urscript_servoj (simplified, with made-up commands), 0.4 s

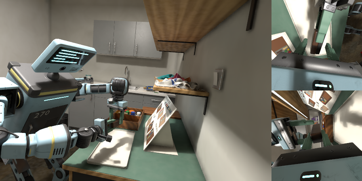R joints 108 33 -89 96 4 20 -26, 553 58 931, 12 99 0, 13 -1 -99, 31. L joints 130 20 -81 83 -84 102 -33, 556 83 948, -1 0 -100, -99 13 1, 62. Torso joints 314. Base. Camera 959 -644 1259, -37 92 -15, 92 39 9
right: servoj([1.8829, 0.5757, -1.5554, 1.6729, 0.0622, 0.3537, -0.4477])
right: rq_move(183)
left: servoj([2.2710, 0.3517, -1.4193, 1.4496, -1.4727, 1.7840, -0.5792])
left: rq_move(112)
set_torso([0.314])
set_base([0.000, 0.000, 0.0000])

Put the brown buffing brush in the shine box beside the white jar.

right: servoj([1.7776, 0.5653, -1.4139, 1.6647, -0.2511, 0.3738, -0.9797])
right: rq_move(255)
left: servoj([2.3293, 0.3495, -1.4693, 1.4321, -1.4155, 1.7643, -0.5908])
set_torso([0.315])
